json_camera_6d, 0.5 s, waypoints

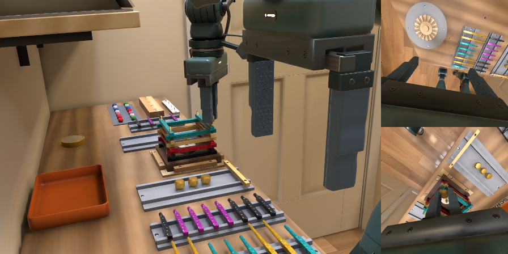R 39 -24 758, 5 95 32, -38 32 -87, 17. L 89 14 319, 5 95 32, -28 -29 91, 110. Base. Camera 322, -6 -95 -32
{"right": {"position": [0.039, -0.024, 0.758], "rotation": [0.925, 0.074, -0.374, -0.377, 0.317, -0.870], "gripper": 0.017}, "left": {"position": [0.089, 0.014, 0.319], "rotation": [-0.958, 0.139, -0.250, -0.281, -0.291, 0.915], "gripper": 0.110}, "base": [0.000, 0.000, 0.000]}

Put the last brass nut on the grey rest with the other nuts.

{"right": {"position": [0.039, -0.024, 0.757], "rotation": [0.762, -0.248, 0.599, 0.646, 0.210, -0.734], "gripper": 0.010}, "left": {"position": [0.089, 0.014, 0.319], "rotation": [-0.958, 0.139, -0.250, -0.281, -0.291, 0.915], "gripper": 0.110}, "base": [0.000, 0.000, 0.000]}
